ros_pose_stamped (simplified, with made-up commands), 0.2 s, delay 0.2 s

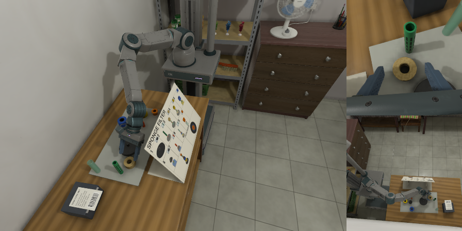R 808 -44 79, 61 -10 -79, -14 -99 2, 74. Base. Camera 1116 360 824, -60 -28 -75, -33 94 -9
pose: {position: {x: 0.8078, y: -0.0441, z: 0.0795}, orientation: {x: 0.944, y: -0.062, z: 0.323, w: 0.031}}
gripper: {position: 0.0740}
base: {forward: 0.0000, left: 0.0000, turn_left: 0.000}

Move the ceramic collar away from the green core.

pose: {position: {x: 0.8250, y: -0.0410, z: 0.0645}, orientation: {x: 0.944, y: -0.062, z: 0.322, w: 0.029}}
base: {forward: -0.0001, left: 0.0000, turn_left: 0.000}
